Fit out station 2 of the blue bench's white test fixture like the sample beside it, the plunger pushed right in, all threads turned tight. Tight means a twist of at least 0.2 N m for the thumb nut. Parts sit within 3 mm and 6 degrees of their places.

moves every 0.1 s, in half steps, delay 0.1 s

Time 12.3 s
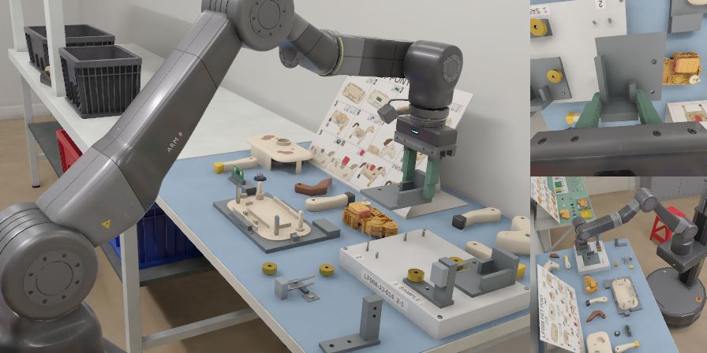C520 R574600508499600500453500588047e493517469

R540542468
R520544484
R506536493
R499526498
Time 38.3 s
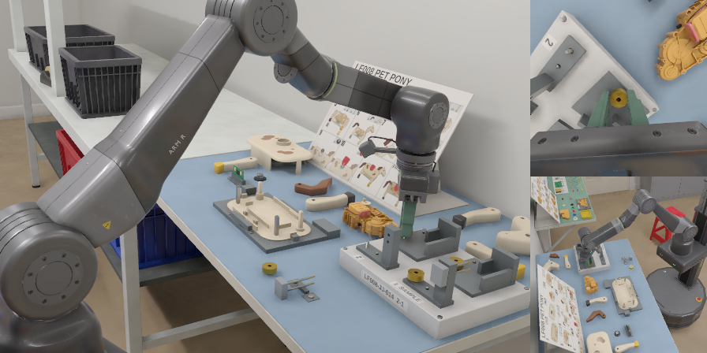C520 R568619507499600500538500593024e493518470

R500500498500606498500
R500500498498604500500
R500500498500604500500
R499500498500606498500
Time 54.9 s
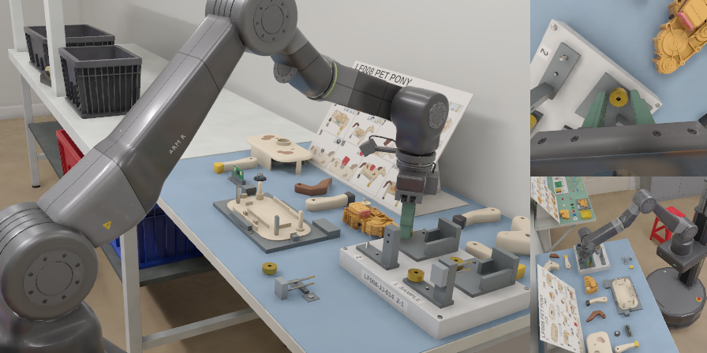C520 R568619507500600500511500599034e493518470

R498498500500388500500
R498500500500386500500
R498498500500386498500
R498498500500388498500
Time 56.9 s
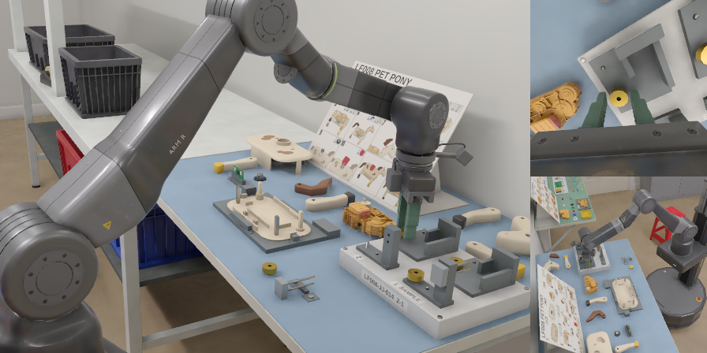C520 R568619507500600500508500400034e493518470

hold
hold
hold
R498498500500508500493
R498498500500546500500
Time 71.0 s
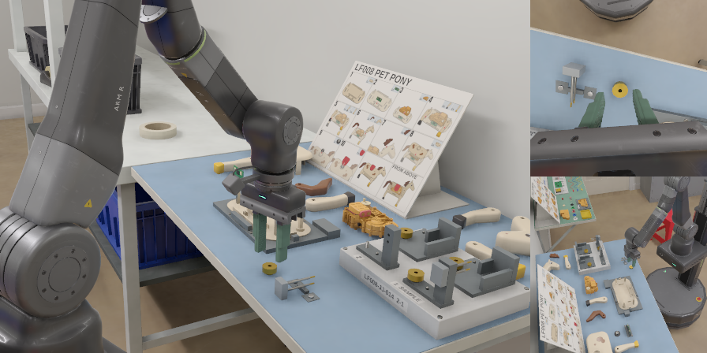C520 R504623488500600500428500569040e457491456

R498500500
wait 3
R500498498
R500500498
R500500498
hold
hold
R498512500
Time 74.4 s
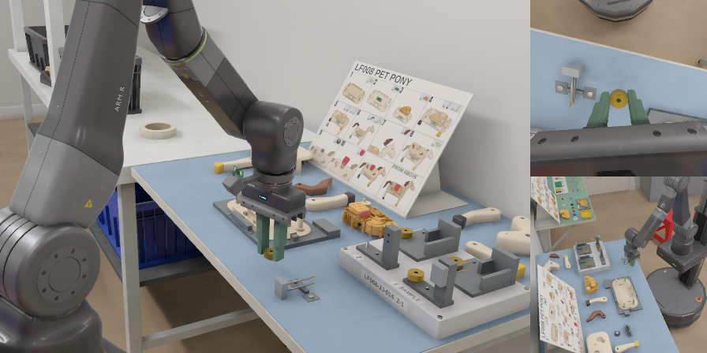C520 R504623488500600500428500570026e457491456

R530486505500486500500
R544480506500464500500
R552476508500442500500
R555474509500428500500
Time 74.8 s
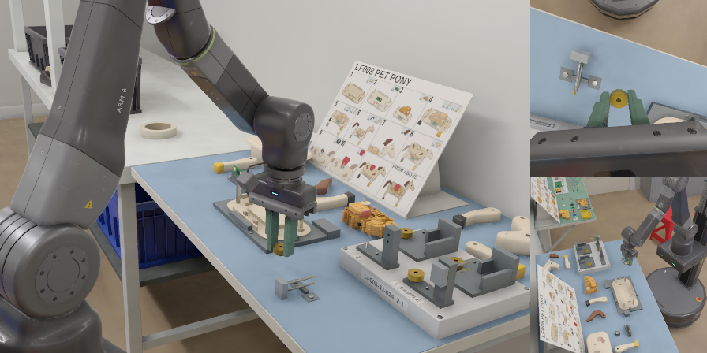C520 R510620489500600500420500560026e459492456

R554474508500424500500
R552476508500422500500
R552476508500422498500
R552476508500422498500
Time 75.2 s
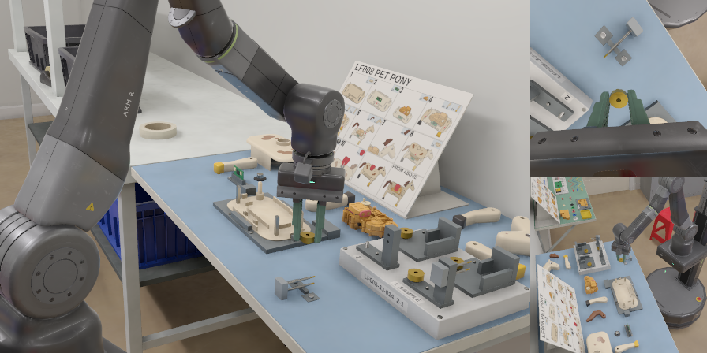C520 R523614491499600500400499502026e465494456

R552478508500420500500
R554480508500420500500
R554482508500424500500
R555488509500432498500
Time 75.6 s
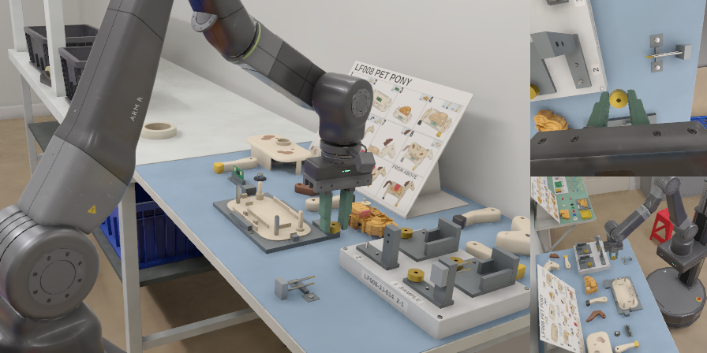C520 R535610493500600500416500446026e470497458

R557496509502446499500
R548508507500468500500
R536518504500486500500
R519524505
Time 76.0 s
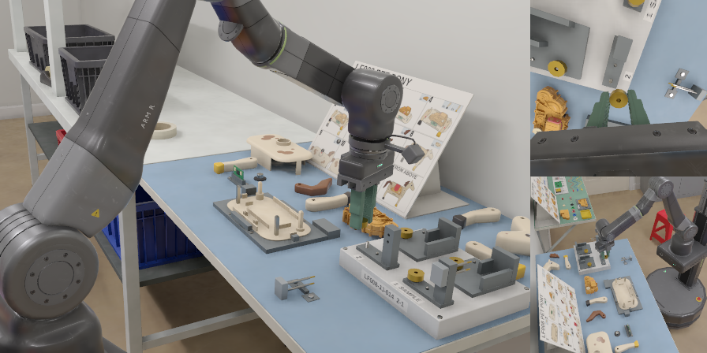C520 R545610495500600500437500422026e476500460

R508524502
R502514500
hold
hold
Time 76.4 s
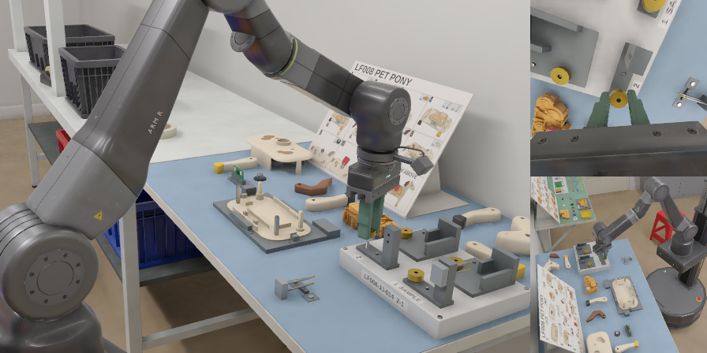C520 R548615496500600500439500421026e480503462

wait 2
R499500498
R500506498
R500510498
R500510498
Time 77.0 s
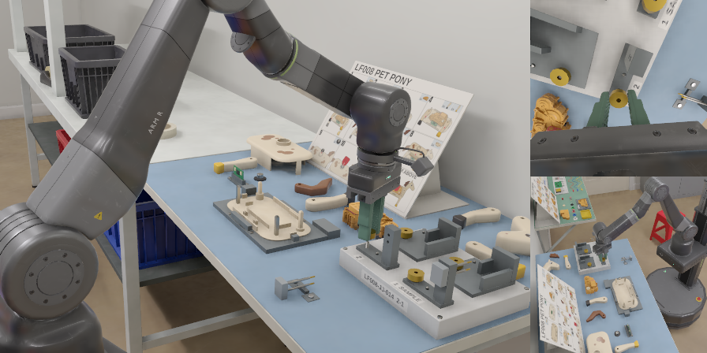C520 R548616496500600500438500421026e480504462

R498508500
R498498500
hold
hold
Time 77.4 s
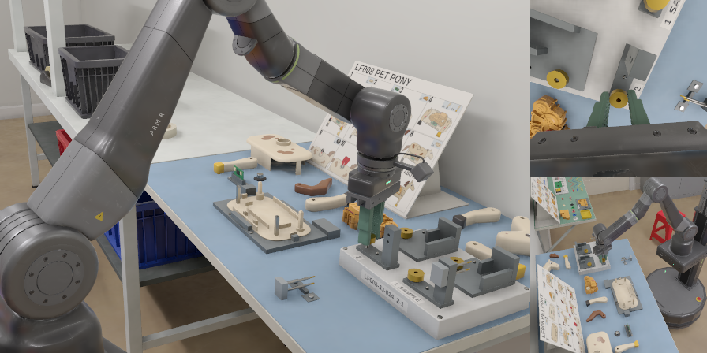C520 R548617496500600500438500421026e481504462

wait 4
R498500500
R496504499
R496506499
R498506500
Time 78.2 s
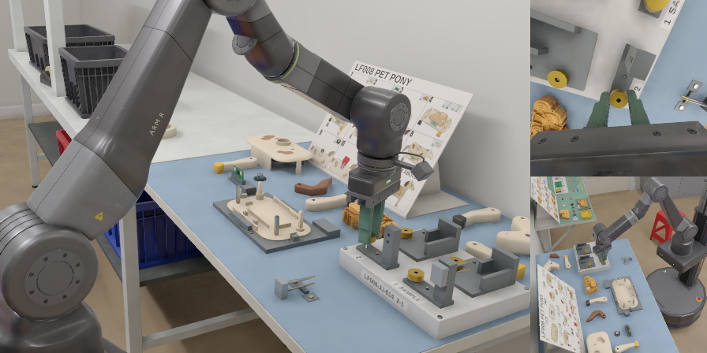C520 R548618495500600500438500421026e481504463

R498504500
R498504500
R498504500
R498504500
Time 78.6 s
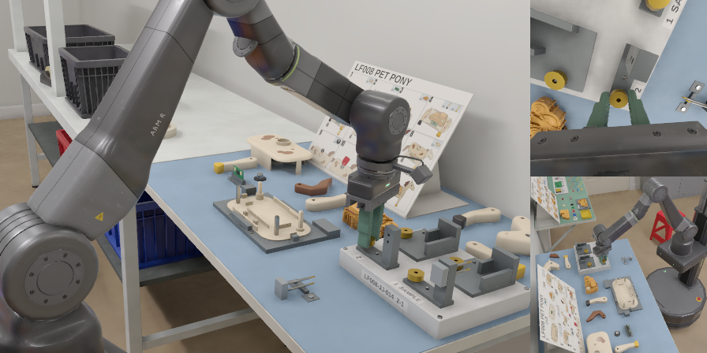C520 R548619496500600500438500421026e481505463

R498506500
hold
R498498500
hold
hold
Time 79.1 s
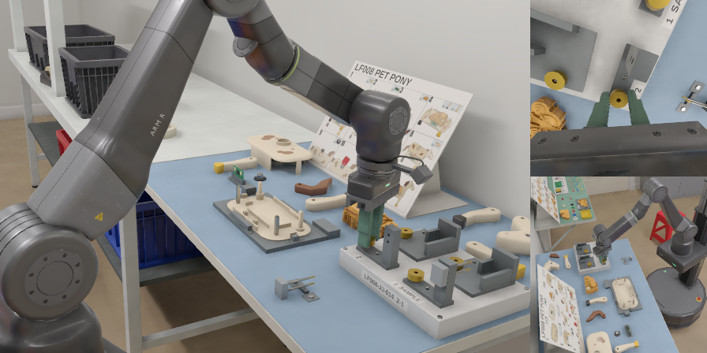C520 R548619496500600500438500421026e481505463

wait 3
R498498500500542498500
R498498500500586498500
R498498500500604500500
R498498500500606500500
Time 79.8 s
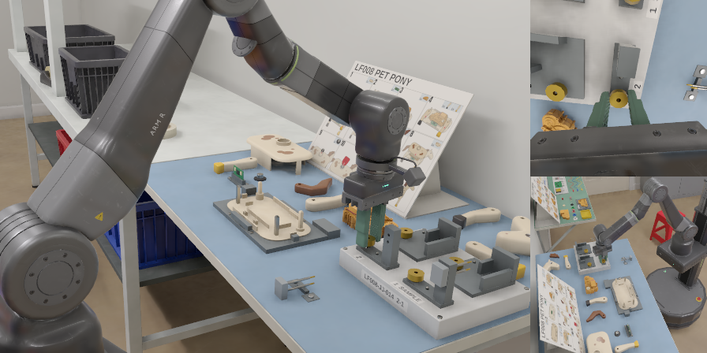C520 R548619495500600500413500452026e481505463

R498498500500606500500
R500500500500606500500
R500500500500606500500
R500500500500604500500
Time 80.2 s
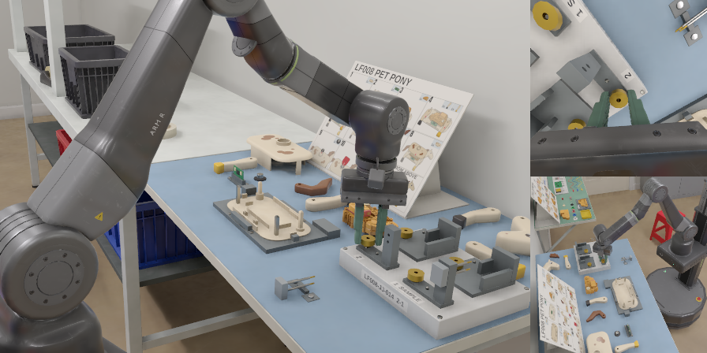C520 R548619495500600500402500518026e481505463

R500500500500604498500
R500500500500606498500
R502500500502606500500
R502500499500606498500
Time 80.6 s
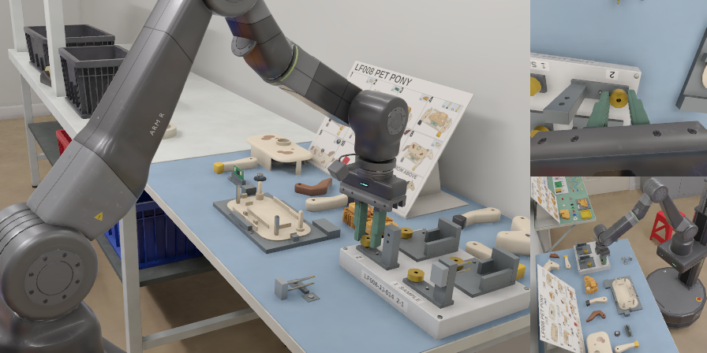C520 R548619496500600500451500587026e481505463

R502500499500606498500
R502500499500606498500
R502500499500606498500
R502500499500606498500
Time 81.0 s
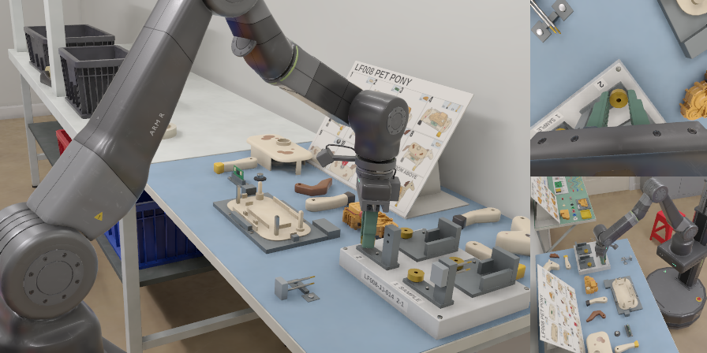C520 R548619496500600500526500596026e481505463

R503500497500606500500
R501500496500606500500
R501500496500606498500
R501500496500604498500
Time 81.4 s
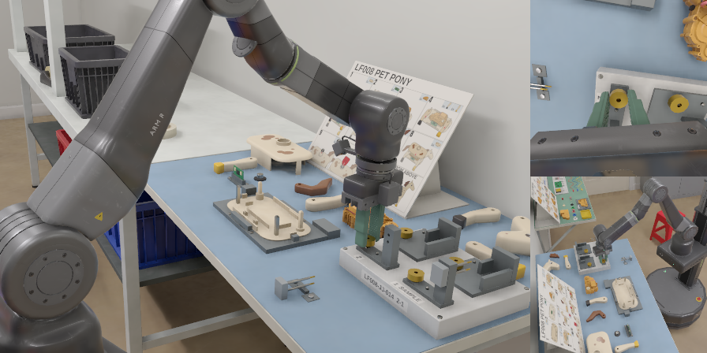C520 R548619496500600500581500558026e481505463

R501500496500604500500
R501500496498606500500
R499500496498606500500
R499500496500598500510
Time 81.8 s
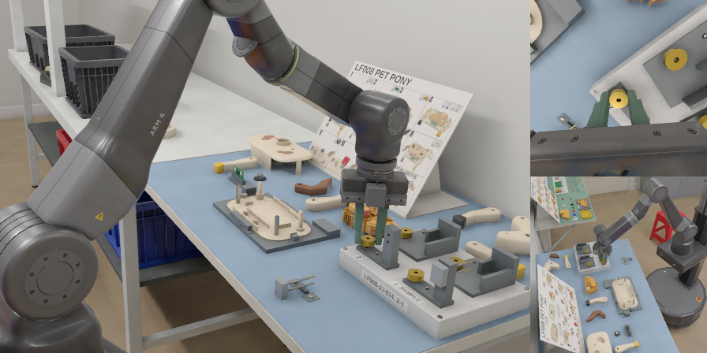C520 R548619496500600500599500484026e481505463

R499500496500562500508
R499500496498524500500
hold
R498498500500500500500
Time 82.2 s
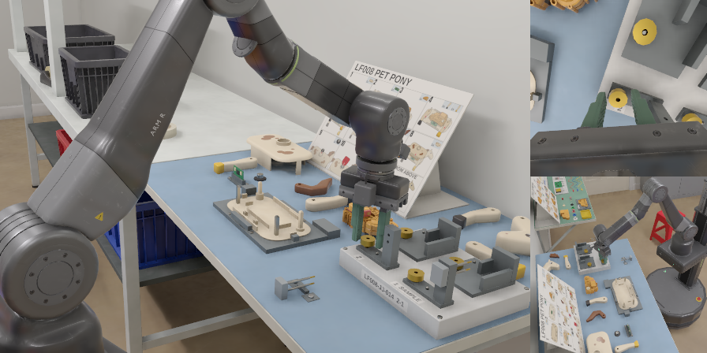C520 R548619496500600500581500441036e481505463

hold
hold
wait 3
R499500498500454500500
R499500498500406500500
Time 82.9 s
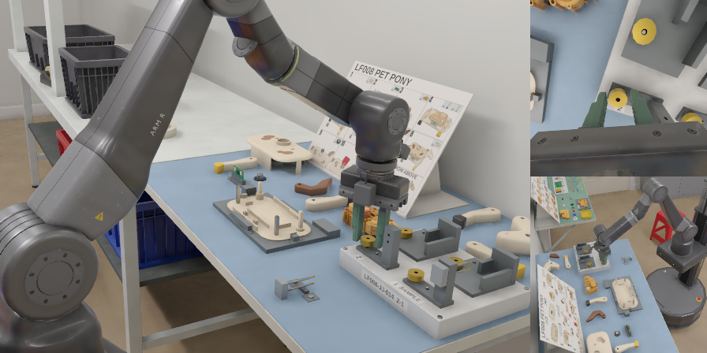C520 R548619496500600500583500444034e481505463

R498498500500388500500
R498498500500388500500
R498498500500386500500
R498498500500386500500
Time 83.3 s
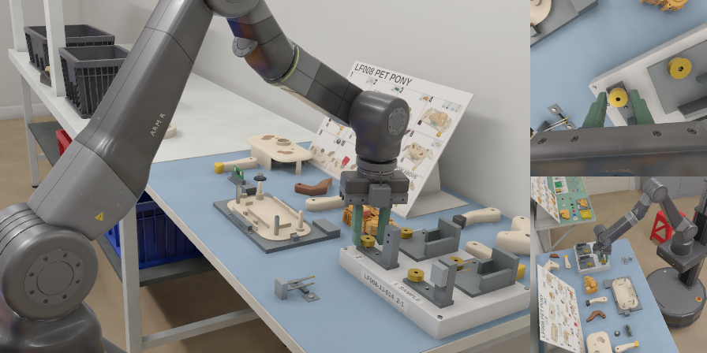C520 R548619496500600500598500522034e481505463

R498498500500386500500
R498498500500386500500
R498498500500388500500
R498498500500388500500
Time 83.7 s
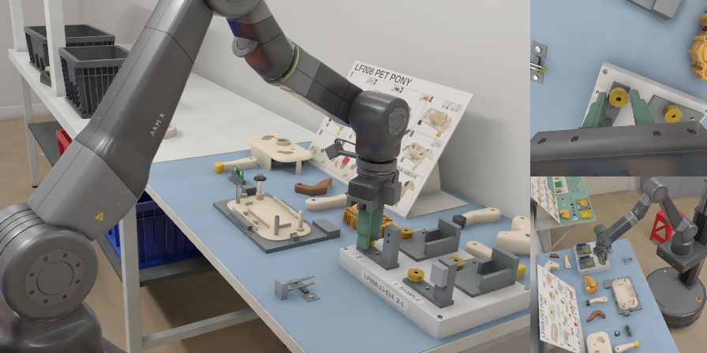C520 R548619496500600500549500587034e481505463

R499498498500386500500
R499498498500386500500
R498498500500388500500
R498498500500388500500
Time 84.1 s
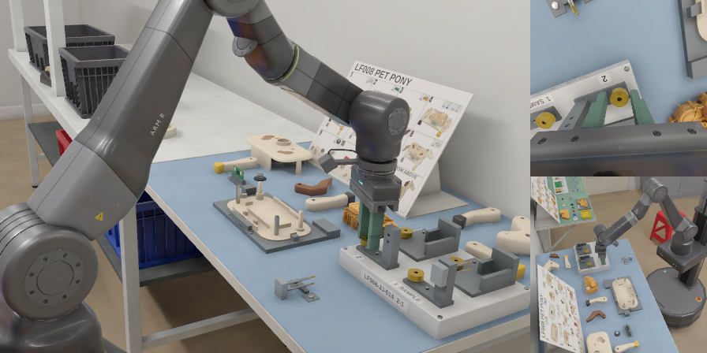C520 R548619495500600500468500595034e481505463

R498498500500386500500
R498498500500386500500
R498498500500386498500
R498498500500388498500
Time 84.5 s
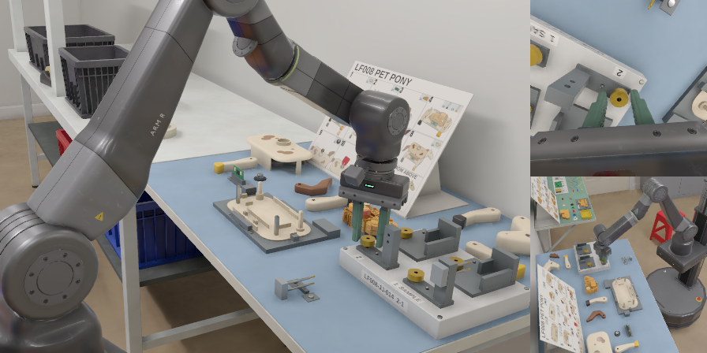C520 R548619496500600500408500539034e481505463

R499498498500388500500
R500498500500386500500
R500500500500386500500
R498498500500388498500
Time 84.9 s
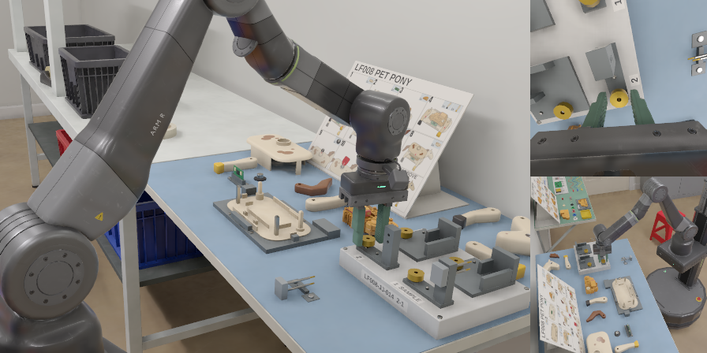C520 R548619496500600500414500449034e481505463

R499498498500388498500
R499498498500386500500
R498498500498386500500
R498498500500394500500
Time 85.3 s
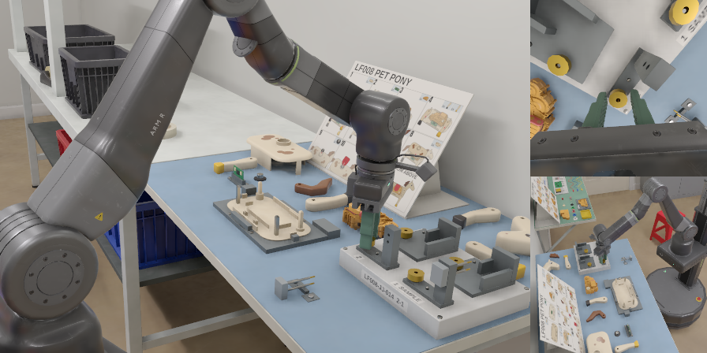C520 R548619495500600500470500405034e481505463

R498498500500434500500
R498500500500476500500
hold
R498498500500500498484
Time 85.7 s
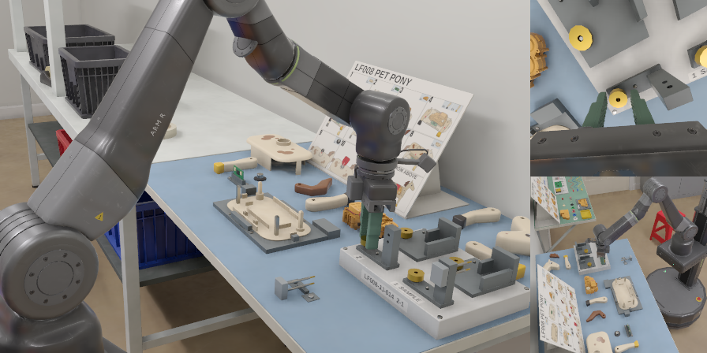C520 R548619496500600500510500401034e481505463

hold
hold
hold
hold
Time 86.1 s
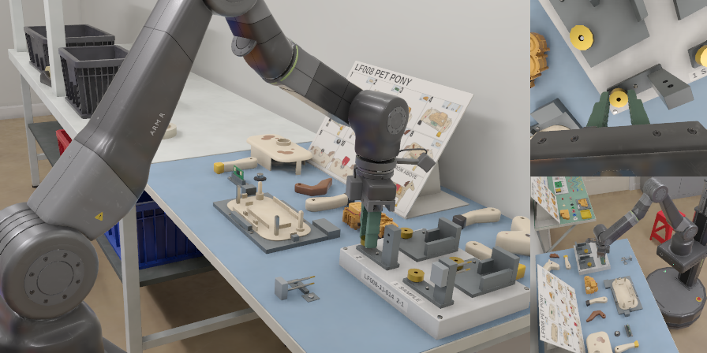C520 R548619496501600500510500401025e481505463

hold
R499498498500508500500
R499498498500546500490
R499498498500588500500
R499498498500610500500
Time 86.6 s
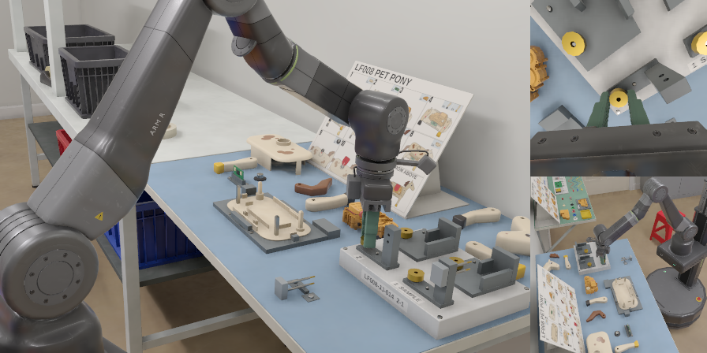C520 R548619496501600500477500403025e481505463

R499498498500614500500
R499498498502614500500
R499498498502612500500
R499500498500612500500
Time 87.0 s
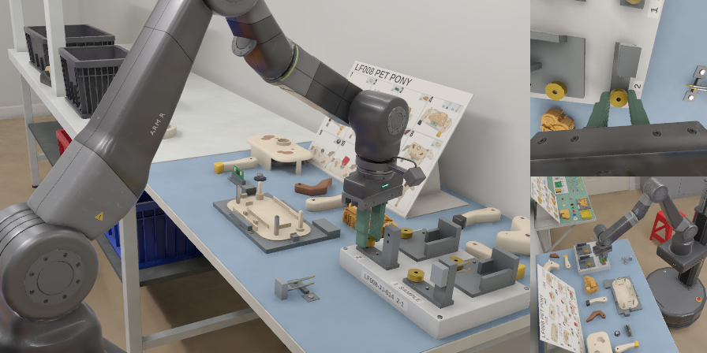C520 R548619496500600500413500452025e481505463

R499500498500614500500
R500500498500614500500
R500500498500614500500
R500500498500614500500
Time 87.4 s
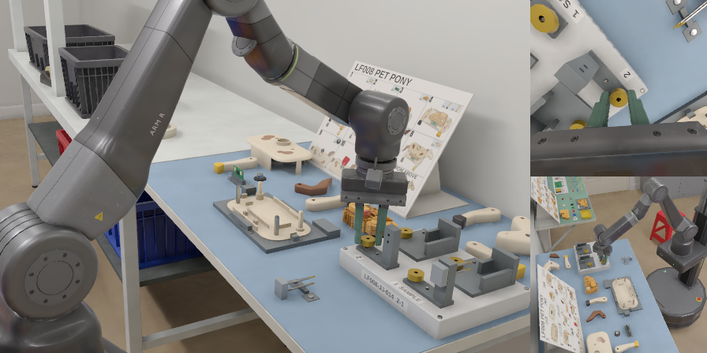C520 R548619496500600500406500533025e481505463

R500500498500614500500
R500500498500612500500
R500500498500612500500
R500500498500614500500
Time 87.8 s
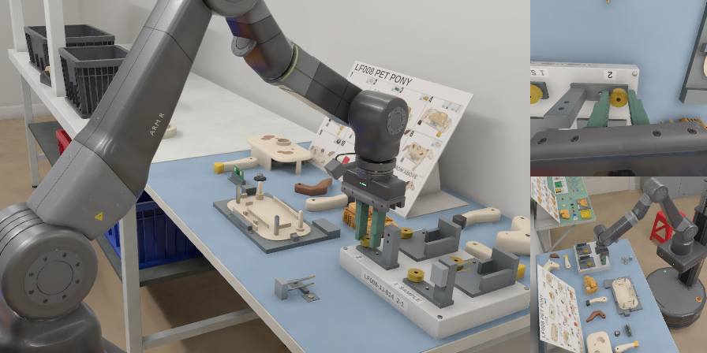C520 R548619496500600500461500592025e481505463

R500500498500614500500
R500500498500614500500
R500500498500614500500
R500500498500614498500
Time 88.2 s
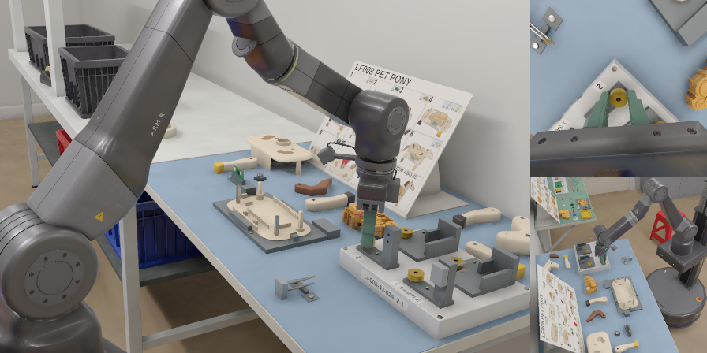C520 R548619496500600500533500594025e481505463

R500500498500612498500
R501500496500612500500
R501500496500614500500
R501500496500614498500
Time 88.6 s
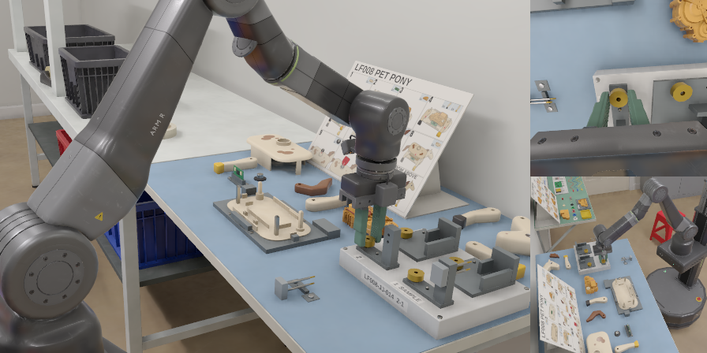C520 R548619496500600500592500539025e481505463

R501500496500614498500
R500500498500614500500
R500500498500606500510
R500500500500566498510
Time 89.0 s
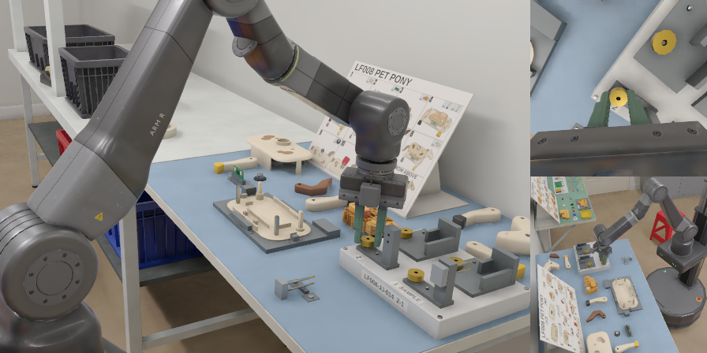C520 R548619496500600500586500450024e481505463

R500500498500524498500
hold
R500498500500500500500
hold
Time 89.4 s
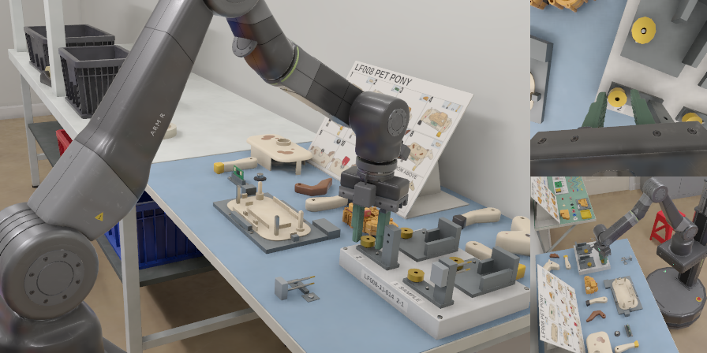C520 R548619495500600500581500441034e481505463

R498498500
hold
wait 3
R498498500500454500500
R498498500500406500500
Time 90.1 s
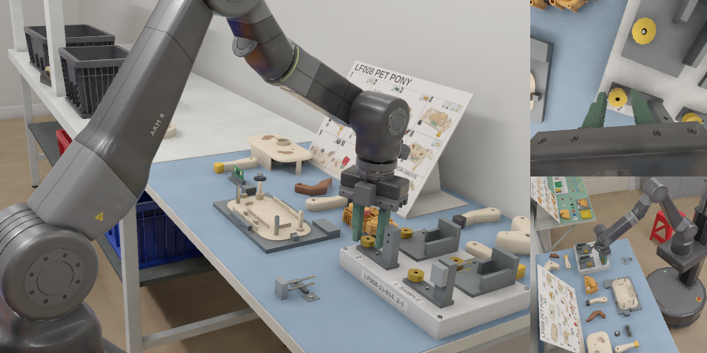C520 R548619496500600500587500451034e481505463

R498500500500388500500
R498500500500388500500
R498498500500386500500
R498498500500386498500
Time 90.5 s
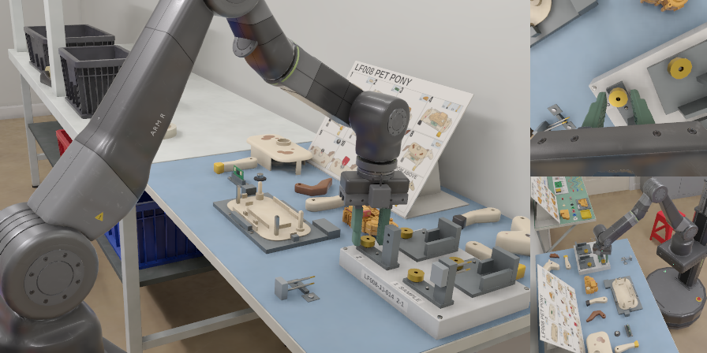C520 R548619496500600500598500522034e481505463

R498498500500386498500
R499498498500386500500
R500498500500388500500
R500500500500388500500
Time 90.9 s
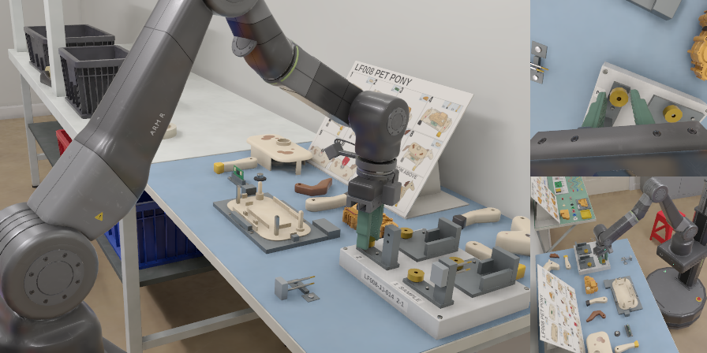C520 R548619496500600500549500587034e481505463

R498498500498386500500
R499498498498386500500
R498498500500388500500
R498500500500388500500
